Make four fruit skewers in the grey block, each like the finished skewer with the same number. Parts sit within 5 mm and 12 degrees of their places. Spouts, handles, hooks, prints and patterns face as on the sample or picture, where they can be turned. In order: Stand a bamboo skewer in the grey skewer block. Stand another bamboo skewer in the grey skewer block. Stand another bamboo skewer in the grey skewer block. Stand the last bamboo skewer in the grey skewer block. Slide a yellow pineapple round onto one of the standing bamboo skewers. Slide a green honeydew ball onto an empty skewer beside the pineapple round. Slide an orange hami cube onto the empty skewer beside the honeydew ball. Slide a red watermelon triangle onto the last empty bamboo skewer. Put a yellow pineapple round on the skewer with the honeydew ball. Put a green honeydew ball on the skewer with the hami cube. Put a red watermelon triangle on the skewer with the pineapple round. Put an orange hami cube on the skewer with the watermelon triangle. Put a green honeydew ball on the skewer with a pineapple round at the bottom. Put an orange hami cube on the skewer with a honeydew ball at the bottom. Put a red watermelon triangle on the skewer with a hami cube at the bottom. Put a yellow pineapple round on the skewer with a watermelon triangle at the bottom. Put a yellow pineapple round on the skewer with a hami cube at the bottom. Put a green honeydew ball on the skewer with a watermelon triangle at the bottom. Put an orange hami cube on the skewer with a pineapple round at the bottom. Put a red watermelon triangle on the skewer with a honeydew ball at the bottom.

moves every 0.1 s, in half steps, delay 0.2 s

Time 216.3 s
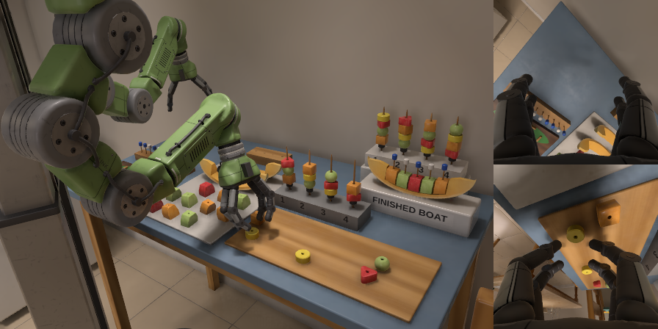C525 R493631449523592468581500559041t519471646i518528647m482528647r482472646e435585406 L441601598508598519599490508126t518574647i518426647m482426647r482574647e411579526

R500516498
R498510498t500502500i500497500m500497500r500503500
R498508498t500508500i500491500m500492500r500508500
Rt500511500i500488500m500488500r500512500
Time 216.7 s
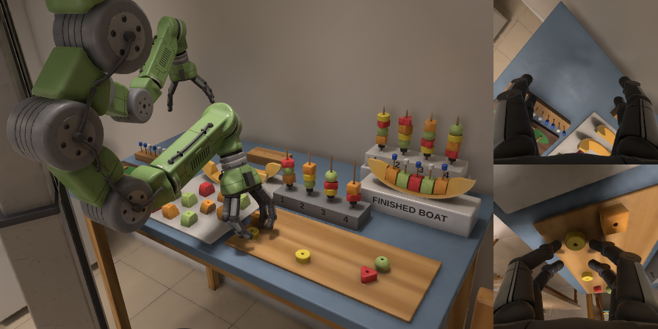C525 R493636449523592468581500559041t519471646i518528647m482528647r482472646e435588406 L441601598508598519599490508126t518574647i518426647m482426647r482574647e411579526

Rt500503500i500498500m500498500r500502500
R498500500t500503499i500493498m500494498r500506498
Rt500507497i500487495m500490496r500510496
Rt500511496i500483493m500486494r500514494
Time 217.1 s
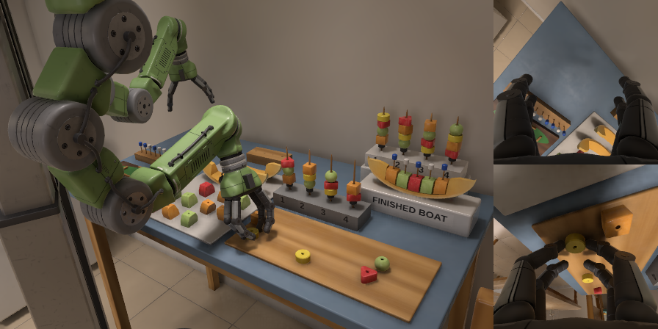C525 R493637449523592468581500559028t519478647i518522647m482520647r482480647e435588406 L441601598508598519599490508126t518574647i518426647m482426647r482574647e411579526

Ri500485494m500489496r500510496
Rt500512496i500483495m500492498r500507498
Ri500484495m500496500
hold
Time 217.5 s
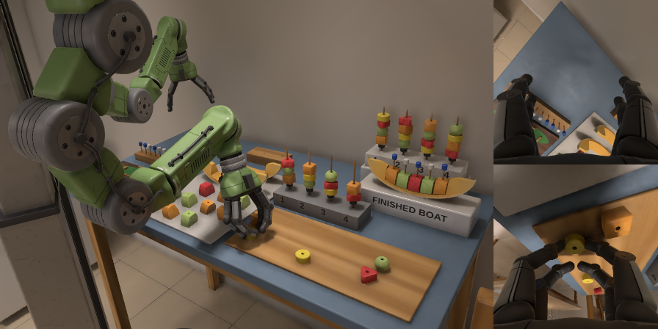C525 R493637449523592468581500559025t519478646i518520646m482508641r482491641e435588406 L441601598508598519599490508126t518574647i518426647m482426647r482574647e411579526

R500498498
R500492498
R500482498
R504468500
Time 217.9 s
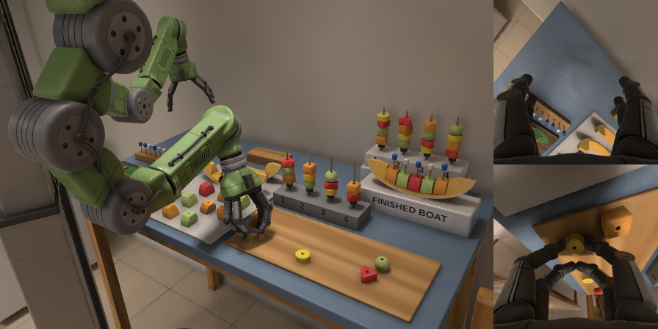C525 R493637449523592468581500559025t519479646i518520646m482506642r482493642e435588406 L441601598508598519599490508126t518574647i518426647m482426647r482574647e411579526

R510456501500498500500
R526446506500492500500
R541442511500486500500
R547448511500478500500
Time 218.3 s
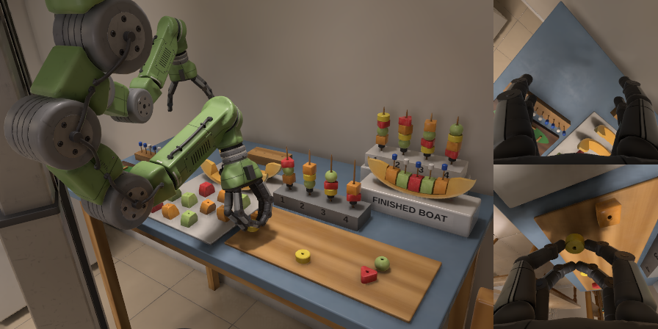C525 R494630449523592469580500560025t519479646i518520646m482506642r482493642e436586407 L441601598508598519599490508126t518574647i518426647m482426647r482574647e411579526

R545458511500470500500
R541466509500464498500
R536472506500464498500e504494504
R532476506500464498500e502494504
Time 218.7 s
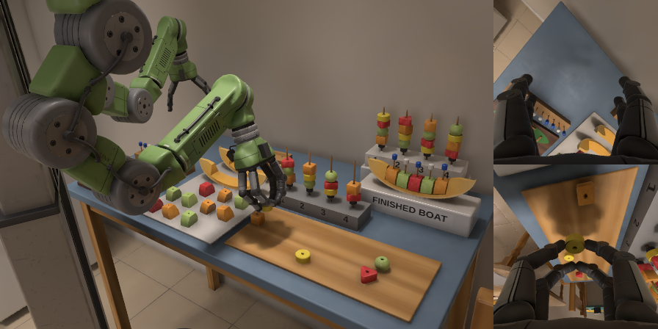C525 R504619452527592473569500572025t519479646i518520646m482506642r482493642e439582412 L441601598508598519599490508126t518574647i518426647m482426647r482574647e411579526

R530476506500464498500e502498504
R530476506500464500500e504500504
R530478506500464500500e504498504
R530480506500464498500e504498504
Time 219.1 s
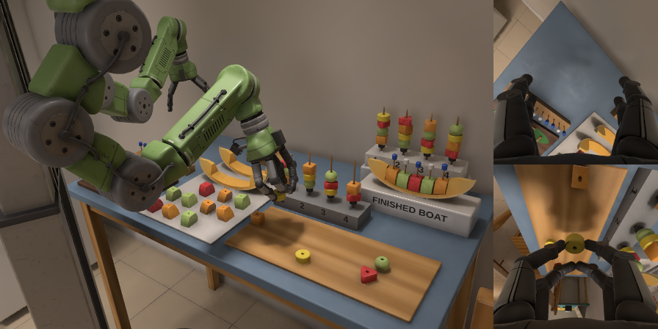C525 R512614454535592482547500588025t519479646i518520646m482506642r482493642e440581413 L441601598508598519599490508126t518574647i518426647m482426647r482574647e411579526

R530480506500464498500e506498506
R530478506500464500500e509496509
R532478506500464500500e511496509
R532480506500464500500e513494509 Le500502500
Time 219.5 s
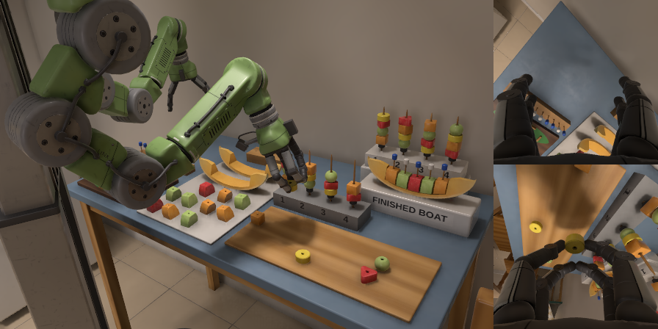C525 R519609456539592492521500598025t519479646i518520646m482506642r482493642e441581415 L441601598508598519599490508126t518574647i518426647m482426647r482574647e411579526

R530480504500464500500e513492509 Le500504500
R532478506502464498500
R532480506502464498500
R530478506500464500500
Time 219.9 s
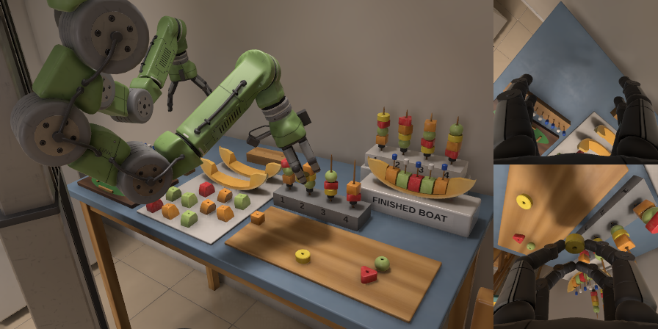C525 R526605458539592502493500600025t519479646i518520646m482506642r482493642e444579417 L441601598508598519599490508126t518574647i518426647m482426647r482574647e411580526

R530478504500464500500
R532480506500464500500
R532480506500464498500
R530480506500464498500
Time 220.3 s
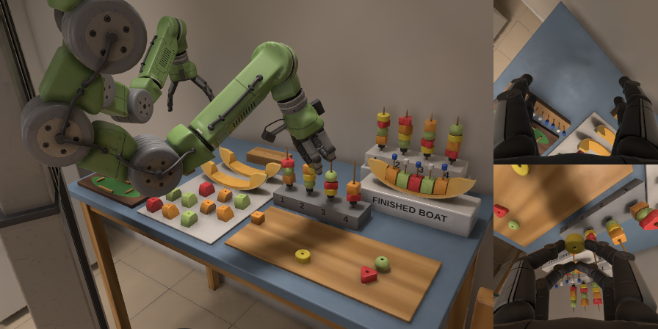C525 R534600460537592513466500594025t519479646i518520646m482506642r482493642e450577419 L441601598508598519599490508126t518574647i518426647m482426647r482574647e411580526

R532478506500464500500
R536478508500464500500
R539478511500464500500
R545476511502468498500
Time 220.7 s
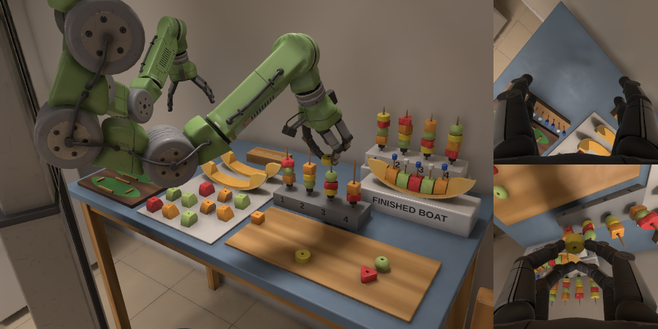C525 R541596462532592523441500581025t519479646i518520646m482506642r482493642e458574422 L441601598508598519599490508126t518574647i518426647m482426647r482574647e411580526

R547476515502474498500
R539484515500484500500
R527490512500492500500
R514496507
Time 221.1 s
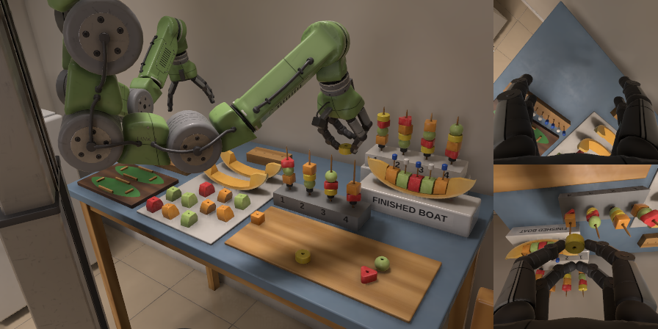C525 R551591466525592530423500564025t519479646i518520646m482506642r482493642e470568425 L441601598508598519599490508126t518574647i518426647m482426647r482574647e411580526

R504498502
R498500500
hold
hold
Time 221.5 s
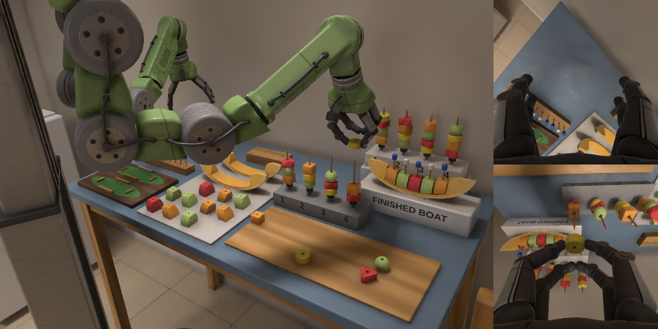C525 R555590468523592531421500561025t519479646i518520646m482506642r482493642e474566426 L441601598508598519599490508126t518574647i518426647m482426647r482574647e411580526

hold
hold
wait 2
R500510498e504514502
R502522498e504520500
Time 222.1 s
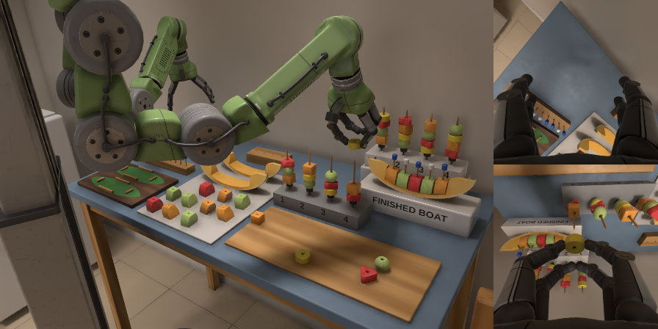C525 R555590468524592531421500561025t519479646i518520646m482506642r482493642e474567426 L441601598508598519599490508126t518574647i518426647m482426647r482574647e411580526

R500526498e498518500
R500526498e494512498
R498526498
R496526498
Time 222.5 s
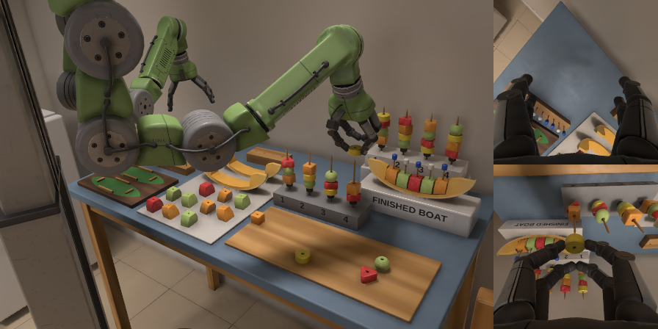C525 R555595468524592531421500561025t519479646i518520646m482506642r482493642e474570426 L441601598508598519599490508126t518574647i518426647m482426647r482574647e411580526

R498528498
R498530498
R496540496
R496550494
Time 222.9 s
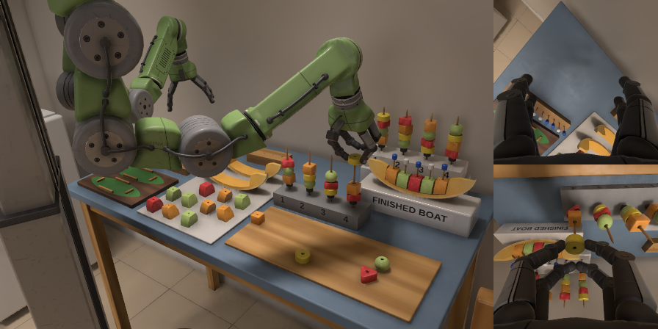C525 R555601468524592531421500561025t519479646i518520646m482506642r482493642e473572426 L441601598508598519599490508126t518574647i518426647m482426647r482574647e411580526

R496552494
R496552496
R496540496
R498526498t500509497i500488496m500499499
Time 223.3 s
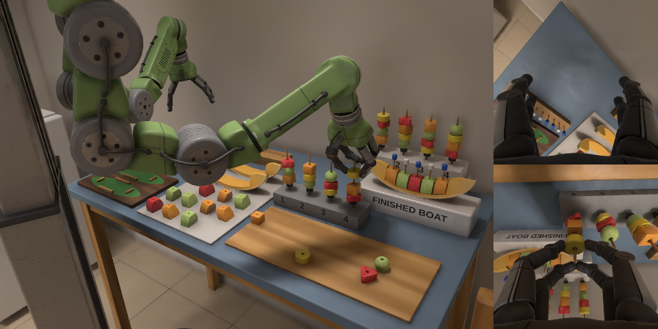C525 R555610467524592531421500561025t519479646i518520646m482506642r482493642e471576425 L441601598508598519599490508126t518574647i518426647m482426647r482574647e411580526

R498512498t500503499i500496499r500501500
R498502498t500499500i500501500m500501500r500499500
Rt500498500i500501500m500501500r500498500
Rt500498500i500501500m500502500r500498500
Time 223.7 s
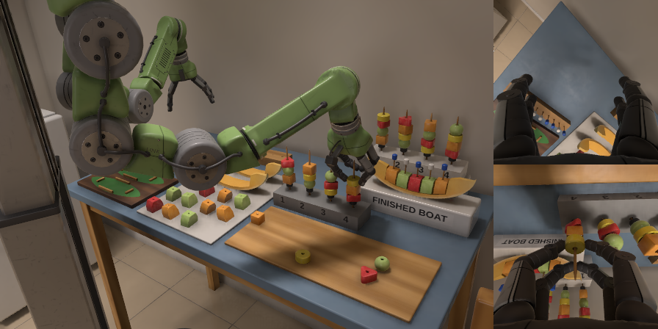C525 R554614467524592531421500561026t519479646i518521646m482507642r482493642e469578424 L441601598508598519599490508126t518574647i518426647m482426647r482574647e411580526

Rt500498500i500502500m500503500r500497500
Rt500496500i500504500m500504501r500496501
Rt500497500i500503500m500505501r500495501
Rt500499500m500512503r500489503
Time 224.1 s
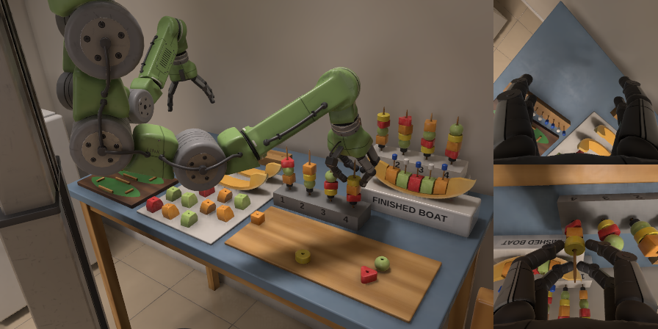C525 R555614467524592531421500561031t519476646i518523646m482509642r482490642e469578424 L441601598508598519599490508126t518574647i518426647m482426647r482574647e411580526

R500492498i500501500m500512503r500489503
R500484498m500511503r500490503
R498472498r500494502
R496460498m500504501r500496501
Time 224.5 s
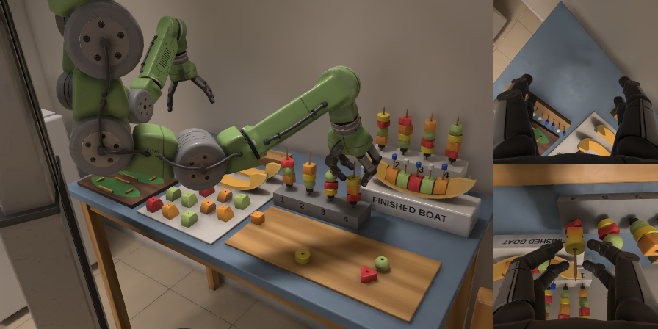C525 R555613467524592531421500561036t519474646i518525646m482520645r482480645e469578424 L441601598508598519599490508126t518574647i518426647m482426647r482574647e411580526

R491460491
R483466483500504500500
R472478472500512500500
R462488463500520500500t500498500i500503500m500503500r500497500
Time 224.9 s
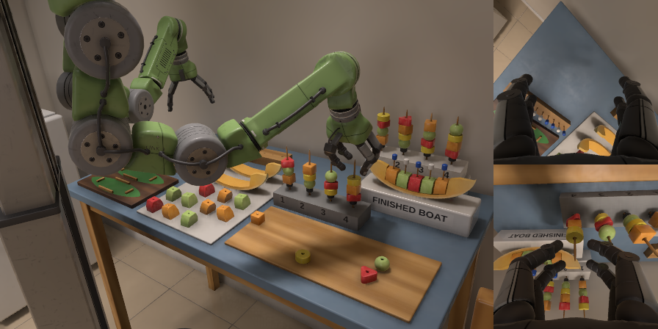C525 R553605466524592531421500562036t519474646i518526646m482525646r482475646e470576424 L441601598508598519599490508126t518574647i518426647m482426647r482574647e411580526

R461498461500528500500
R464502465500534500500
R468508470500536502500
R470510472500536502500
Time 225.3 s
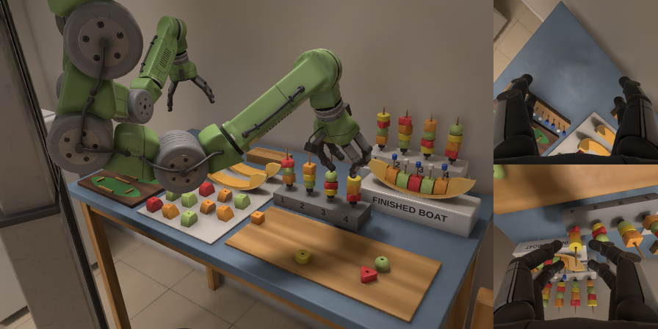C525 R546603458530592527433500575040t519472646i518528646m482528646r482472647e462577421 L441601598508598519599490508126t518574647i518426647m482426647r482574647e411580526

R470512472500534500500
R470514470498534500500e461508489
R470514470500536502500e465506490
R470514472500536500500e467506490
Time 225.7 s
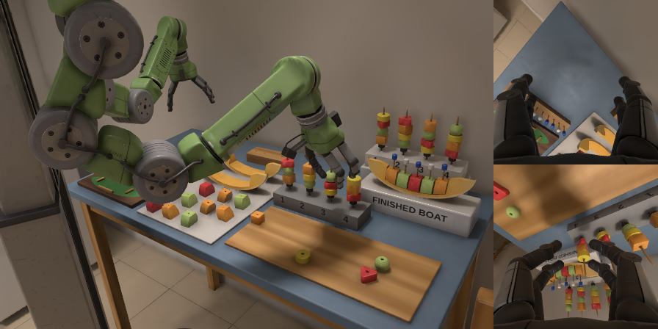C525 R540606452536592518456500590041t519472646i518528646m482528646r482472647e452581419 L441601598508598519599490508126t518574647i518426647m482426647r482574647e411580526

R472518472500536500500e465506488
R472518472500536500500
R470520472500536500500
R470520472500534500500
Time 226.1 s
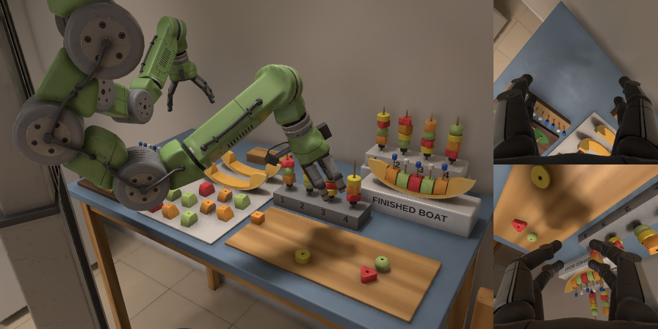C525 R533609445539592507483499598041t519472646i518528646m482528646r482472647e444582416 L441601598508598519599490508126t518574647i518426647m482426647r482574647e411580526

R472520470500536502500
R472522470500536502500
R470526470500534500500
R466532466498534500500
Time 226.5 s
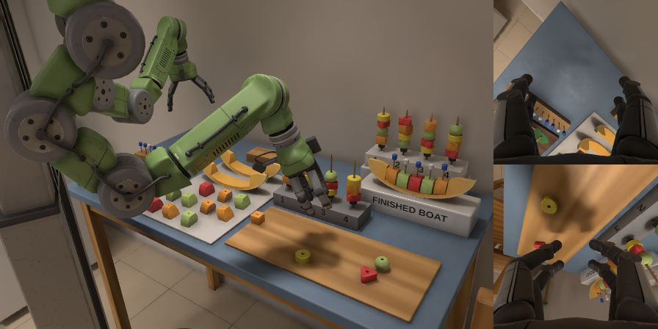C525 R527614439539592497510499599041t519472646i518528646m482528646r482472647e437584413 L441601598508598519599490508126t518574647i518426647m482426647r482574647e411580526

R467536462498528500500
R469538462500520500500
R478534468500512500500
R488528477500506500500
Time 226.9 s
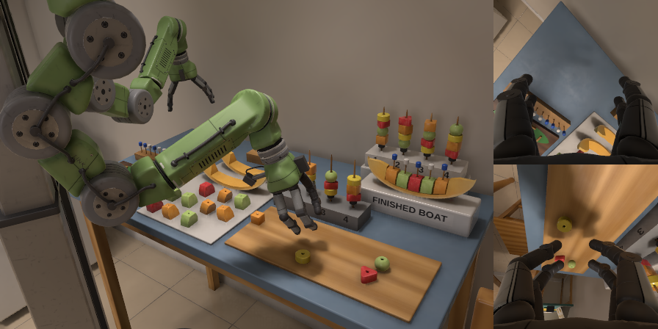C525 R520621431537592487532500595041t519472646i518528646m482528646r482472647e430585410 L441601598508598519599490508126t518574647i518426647m482426647r482574647e411580526

R495518488
R500508494
hold
hold
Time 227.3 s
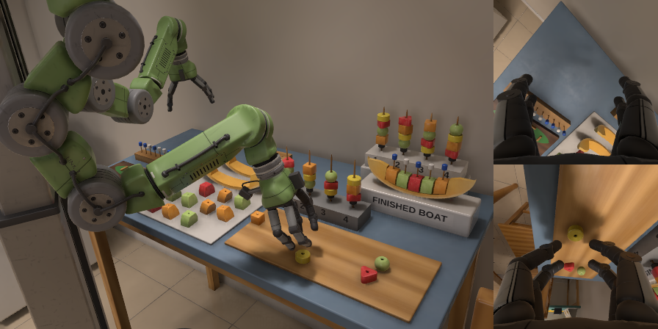C525 R518627427537592486536500593041t519472646i518528646m482528646r482472647e425587409 L441601598508598519599490508126t518574647i518426647m482426647r482574647e411580526

hold
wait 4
R500502498
R504506498
R508512497
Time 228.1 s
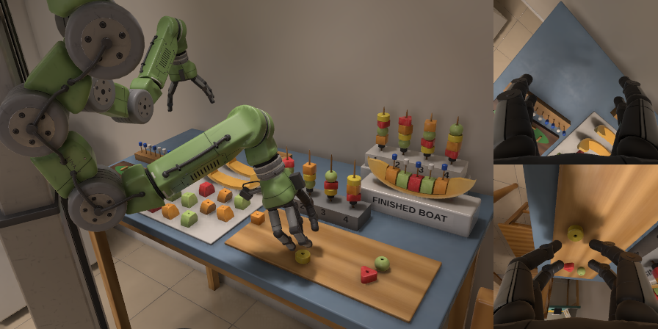C525 R518627427537592486536500593041t519472646i518528646m482528646r482472647e425587409 L441601598508598519599490508126t518574647i518426647m482426647r482574647e411580526

R512516495
R512522495
R508526495
R502526496
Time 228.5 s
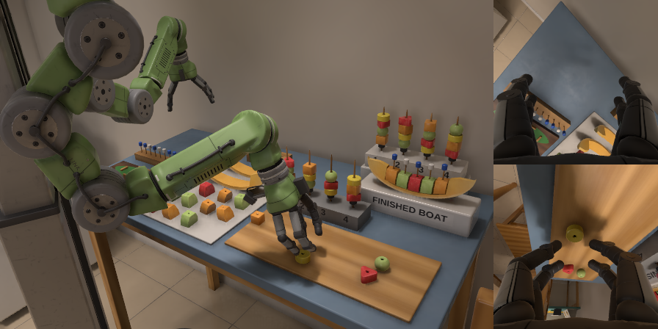C525 R521630427537592486536500593041t519472646i518528646m482528646r482472647e426588410 L441601598508598519599490508126t518574647i518426647m482426647r482574647e411580526

R500522498500500500500
R498516498
R498510498t500502500i500497500m500497500r500503500
R498508500t500507500i500492500m500492500r500508500
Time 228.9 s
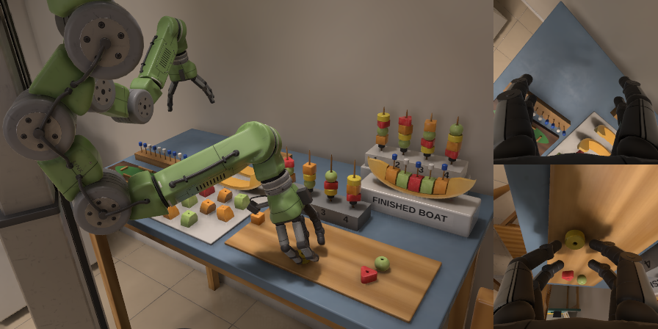C525 R522635426537592486536500593041t519472646i518528646m482528646r482472647e427589410 L441601598508598519599490508126t518574647i518426647m482426647r482574647e411580526

R500504500t500511500i500488500m500488500r500512500
Rt500502501i500499500m500499500r500501500
R500500498t500503499i500494498m500494498r500506498
Rt500507497i500487495m500490496r500510496
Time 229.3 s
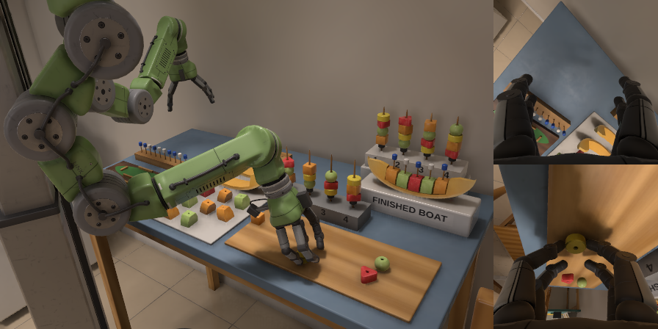C525 R521637426537592486536500593028t519478647i518522647m482520647r482480647e426590410 L441601598508598519599490508126t518574647i518426647m482426647r482574647e411580526

Rt500510496i500483494m500485494r500515494
Ri500485495m500489496r500511496
Rt500512497i500484495m500492498r500508498
Ri500484495
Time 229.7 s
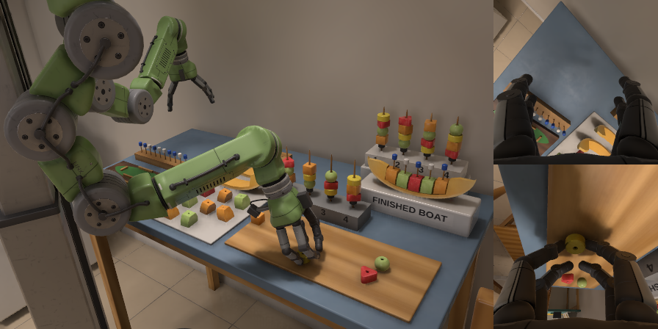C525 R522637426537592486536500593025t519479646i518520646m482509642r482491642e426590410 L441601598508598519599490508126t518574647i518426647m482426647r482574647e411580526

hold
R498498498t500511496i500483495
R498490498
R498480500
R498468506
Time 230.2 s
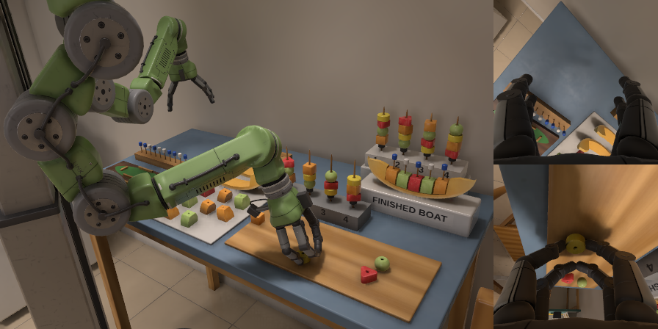C525 R521637426537592486536500593025t519480646i518520646m482507642r482493642e426590410 L441601598508598519599490508126t518574647i518426647m482426647r482574647e411580526

R497456514
R496444532500494500500
R495438550500488500500
R494442560500478502500e524478502 Le500502500
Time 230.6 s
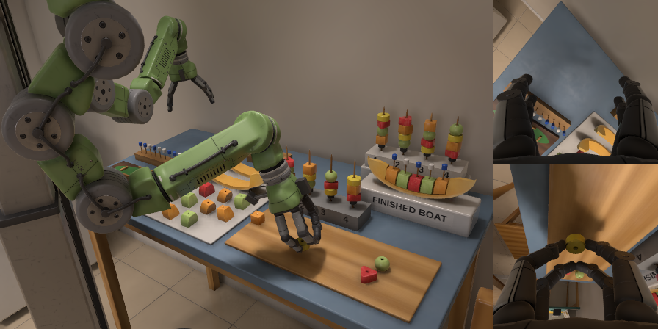C525 R521629429537592486536500593024t519480646i518520647m482507642r482493642e428588410 L441601598508598519599490508126t518574647i518426647m482426647r482574647e411580526

R496452562500470502500
R494460558502464500500
R494466552502462500500
R495466548500462500500
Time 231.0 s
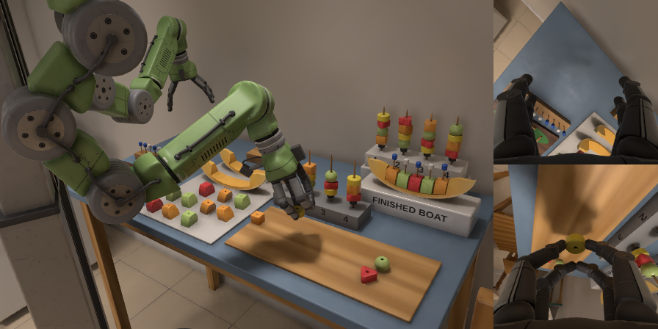C525 R520617442538592493518500598024t519480646i518520647m482507642r482493642e433584410 L441601598508598519599490508126t518574647i518426647m482426647r482574647e412580526

R495468548500462500500
R495470548502462500500
R495470550502462500500
R497470550500464500500
